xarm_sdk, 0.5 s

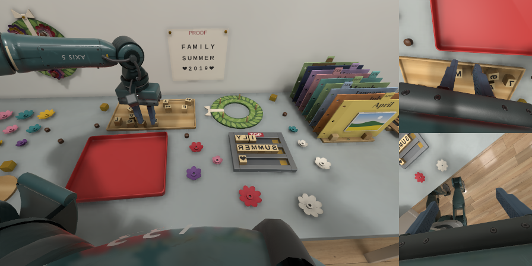R 318 -269 1134, 0 0 -100, 0 -100 0, 110. L 443 340 862, 0 0 -100, -28 96 0, 30. Base. Head 21 46. Camera 105 29 1238, 65 25 -71, 36 -93 0
right.set_servo_cartesian([318.3, -268.8, 1134.4, -179.9, 0.0, 0.0])
right.set_gripper_position(850)
left.set_servo_cartesian([443.1, 339.9, 862.0, -180.0, -0.2, -163.7])
left.set_gripper_position(232)
base.move(0.0, 0.0, 0.0)
head.move(21.1, 45.6)

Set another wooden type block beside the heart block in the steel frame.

right.set_servo_cartesian([318.3, -268.5, 1134.8, -180.0, 0.0, 0.0])
left.set_servo_cartesian([446.9, 418.5, 853.3, -180.4, 0.0, -142.7])
base.move(-0.1, 0.1, 0.0)
head.move(20.9, 45.6)
